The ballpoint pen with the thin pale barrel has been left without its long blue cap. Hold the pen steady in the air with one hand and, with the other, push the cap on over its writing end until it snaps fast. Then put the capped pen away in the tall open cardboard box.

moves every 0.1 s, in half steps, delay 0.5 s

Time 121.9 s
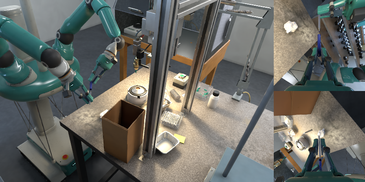C538 R452645423550587506414550489007e361570447 L452645460450557435428431494011e446574548

L500498489
L499496487
L501496487
L501496487
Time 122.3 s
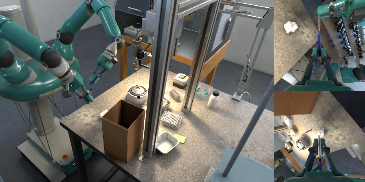C538 R452645423550587506414550490007e361571446 L452645460450557435428431494011e446574549

L500498489
L500498494
hold
hold
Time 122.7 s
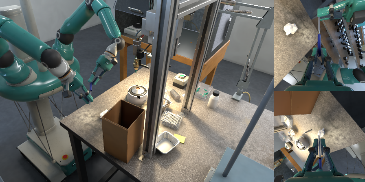C538 R452645423550587506414550490007e361571446 L452645458450557435428431494011e446574547

L499496498
L498496494
L498496494
hold
